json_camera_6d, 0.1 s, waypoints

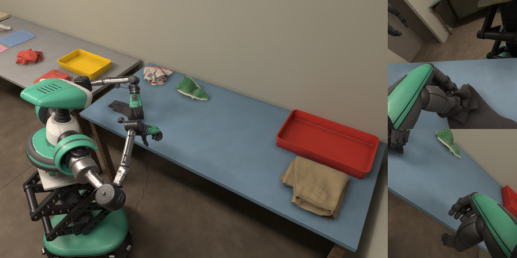R -224 61 1591, 2 73 68, 54 -58 61, 40, tips 15 19 124, 21 74 125, 4 75 126, -12 75 122, -28 77 109. L -372 -83 1924, -2 79 61, -13 -61 78, 3, tips 15 -36 126, 22 -54 127, 3 -53 127, -13 -48 122, -27 -49 109. Base. Camera 1296, -3 -73 -68
{"right": {"position": [-0.224, 0.061, 1.591], "rotation": [-0.841, -0.355, 0.408, 0.540, -0.584, 0.606], "gripper": 0.040, "thumb": [0.015, 0.019, 0.124], "index": [0.021, 0.074, 0.125], "middle": [0.004, 0.075, 0.126], "ring": [-0.012, 0.075, 0.122], "little": [-0.028, 0.077, 0.109]}, "left": {"position": [-0.372, -0.083, 1.924], "rotation": [-0.991, 0.065, -0.115, -0.131, -0.607, 0.784], "gripper": 0.003, "thumb": [0.015, -0.036, 0.126], "index": [0.022, -0.054, 0.127], "middle": [0.003, -0.053, 0.127], "ring": [-0.013, -0.048, 0.122], "little": [-0.027, -0.049, 0.109]}, "base": [0.000, 0.000, 0.000]}

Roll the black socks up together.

{"right": {"position": [-0.224, 0.062, 1.592], "rotation": [-0.842, -0.355, 0.406, 0.539, -0.584, 0.607], "gripper": 0.041, "thumb": [0.015, 0.018, 0.125], "index": [0.021, 0.074, 0.125], "middle": [0.004, 0.075, 0.125], "ring": [-0.012, 0.075, 0.122], "little": [-0.028, 0.077, 0.109]}, "left": {"position": [-0.372, -0.090, 1.926], "rotation": [-0.991, 0.071, -0.111, -0.132, -0.522, 0.843], "gripper": 0.000, "thumb": [0.016, -0.055, 0.119], "index": [0.020, -0.043, 0.122], "middle": [0.004, -0.047, 0.124], "ring": [-0.012, -0.047, 0.122], "little": [-0.027, -0.050, 0.109]}, "base": [0.000, 0.000, 0.000]}
